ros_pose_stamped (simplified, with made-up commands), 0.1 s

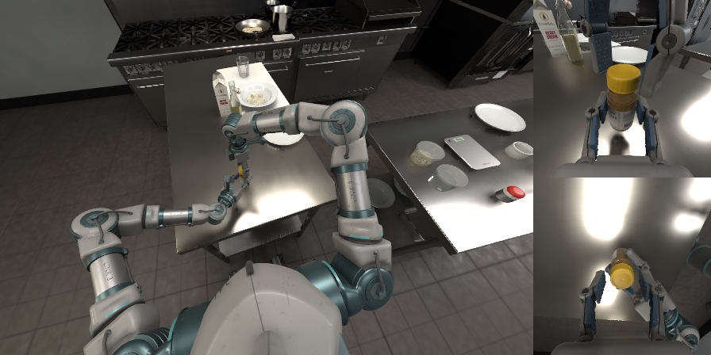R 513 -63 142, -2 0 -100, -98 -18 2, 54. L 513 -63 86, 73 -65 -21, -67 -74 0, 41. Base. Head -18 58. Camera 77 -22 751, 50 -17 -85, -31 -95 0
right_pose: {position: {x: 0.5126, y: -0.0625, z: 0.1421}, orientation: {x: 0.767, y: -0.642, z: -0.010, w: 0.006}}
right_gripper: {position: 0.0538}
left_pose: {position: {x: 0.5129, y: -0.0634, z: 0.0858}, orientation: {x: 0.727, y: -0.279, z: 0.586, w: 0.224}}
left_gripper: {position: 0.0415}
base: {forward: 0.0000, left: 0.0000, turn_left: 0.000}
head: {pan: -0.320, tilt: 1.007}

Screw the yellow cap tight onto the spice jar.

right_pose: {position: {x: 0.5118, y: -0.0626, z: 0.1626}, orientation: {x: 0.766, y: -0.642, z: -0.009, w: 0.006}}
left_pose: {position: {x: 0.5129, y: -0.0631, z: 0.0859}, orientation: {x: 0.727, y: -0.279, z: 0.586, w: 0.224}}
left_gripper: {position: 0.0299}
